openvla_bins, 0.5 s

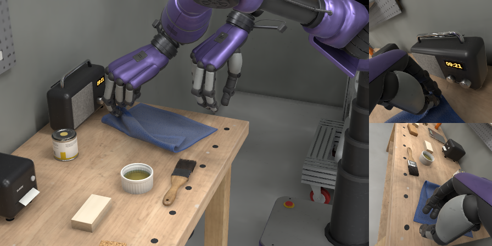R 108 -69 1909, -1 88 47, -79 29 -54, 29, tips 26 54 218, 42 110 219, 11 110 220, -17 71 115, -38 68 104. L -219 -52 1959, -25 81 53, 80 -13 58, 0, tips 25 -69 218, 43 -88 220, 8 -88 219, -18 -75 98, -39 -73 89. Camera 940, 0 -88 -48

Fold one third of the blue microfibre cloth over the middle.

128 128 128 128 128 128 45 128 128 128 128 128 128 128 128 128 128 128 128 128 128 128 140 130 141 121 139 110 0 128 128 128 128 128 128 128 128 128 128 128 128 128 128 128
